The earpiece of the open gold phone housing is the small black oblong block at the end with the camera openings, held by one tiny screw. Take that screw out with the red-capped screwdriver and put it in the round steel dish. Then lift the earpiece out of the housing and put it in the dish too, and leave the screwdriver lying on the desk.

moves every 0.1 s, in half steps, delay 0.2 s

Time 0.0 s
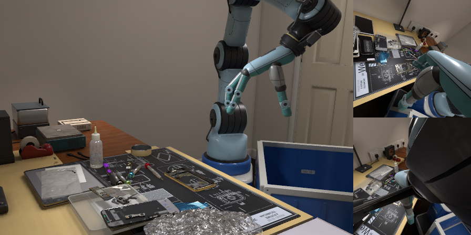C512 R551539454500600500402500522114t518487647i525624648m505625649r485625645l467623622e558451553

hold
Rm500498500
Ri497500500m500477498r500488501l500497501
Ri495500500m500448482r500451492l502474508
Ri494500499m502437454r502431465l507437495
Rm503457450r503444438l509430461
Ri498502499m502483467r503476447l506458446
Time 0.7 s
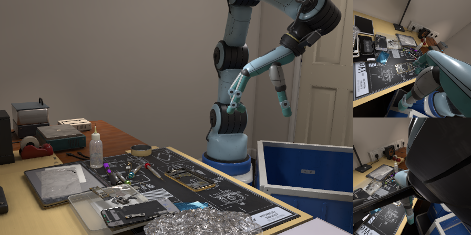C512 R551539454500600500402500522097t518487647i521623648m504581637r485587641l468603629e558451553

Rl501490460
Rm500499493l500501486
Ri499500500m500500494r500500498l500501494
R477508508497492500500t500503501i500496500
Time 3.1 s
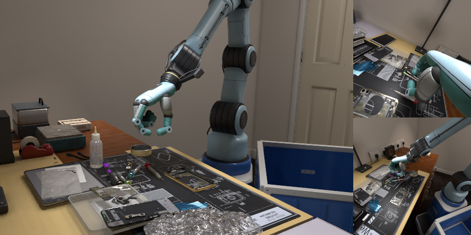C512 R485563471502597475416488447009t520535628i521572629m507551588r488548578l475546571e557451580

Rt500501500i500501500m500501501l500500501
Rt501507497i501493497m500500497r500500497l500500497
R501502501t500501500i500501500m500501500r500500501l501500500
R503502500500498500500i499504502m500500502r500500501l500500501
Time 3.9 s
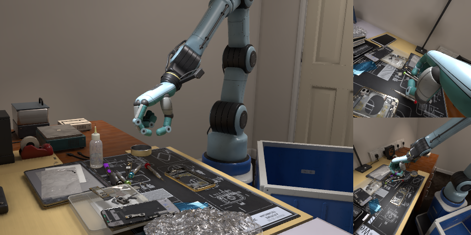C512 R485563471503597474417488446005t521539628i521573630m507552588r488548578l474547571e557451580

R509506497499496496500e499502499
R510506496499496496500e499502499
R509506495499496496500e497500497
R509506495497496497500e496498496
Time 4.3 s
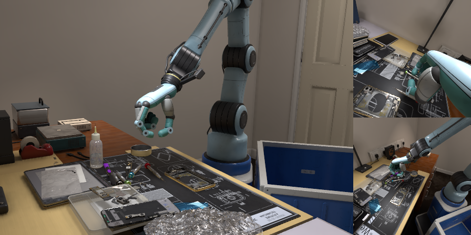C512 R486564471505597474417490445005t521539628i521573630m508552588r488548578l474547571e557451580

R507504493497496497500e497498494
R507504493497496497500e497498494
R507502493496496498500e496498496
R504502493496496498500e497498494
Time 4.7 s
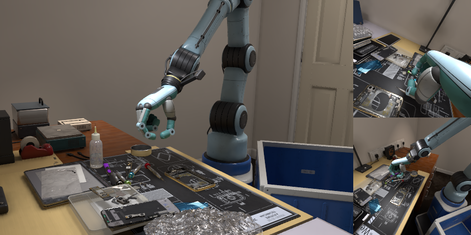C512 R488565470508596473419491443005t521539628i521573630m508552588r488548578l474547571e556451579

R502502493496496498500e497498494
R499504493496498498500e496500493
R497502494496498501500e496500493
R494502497496500501500
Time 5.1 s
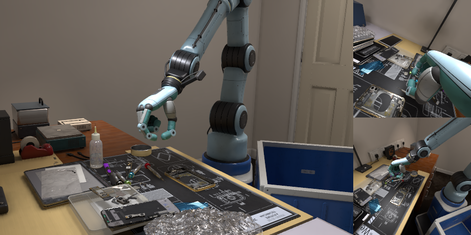C512 R489565469509595471420490441005t521539628i521573630m508552588r488548578l474547571e556450578

R490502498497500503500
R487504501497502503500e497500494
R486504502498504504500e497500494
R484506507500506506500e496498496
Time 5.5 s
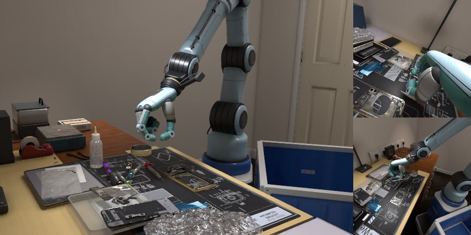C512 R488566468508595469420488441005t521539628i521573630m508552588r488548578l474547571e555450577

R483506508501506507500e495498494
R483510511504508507500e495496494
R483510514507510507500e495498494
R482512516508512506500e496500496
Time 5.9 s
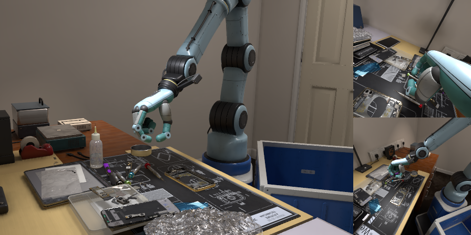C512 R485567469505595468419485443005t521539628i521573630m508552588r488548578l474547571e554450576

R484514521511510506500e497502497
R484520523513510505500e496502496
R485522528514510503500e495500494
R488522528513508502500e496498493
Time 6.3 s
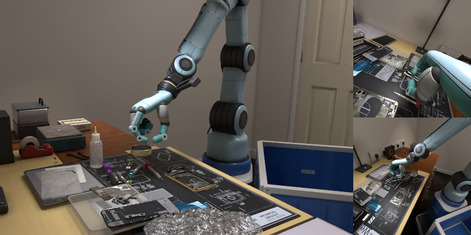C512 R482568471501596471417485446005t521539628i521573630m508552588r488548578l474547571e553450575

R492520524511506500500e495498494
R494520522510506499500e495498494
R498518521510506499500e495498494
R498518521510506499500e496498496
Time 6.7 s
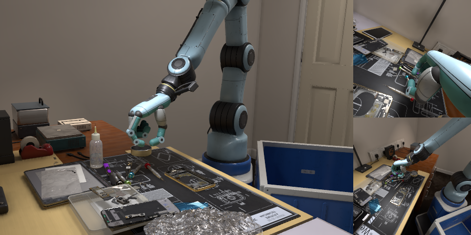C512 R480572476499598478415488449005t521539628i521573630m508552588r488548578l474547571e553450574

R499516520509504497500e496500496
R501516518509502497500e496500496
R502514517509502497500e497500497
R504512513507502496500e497500497
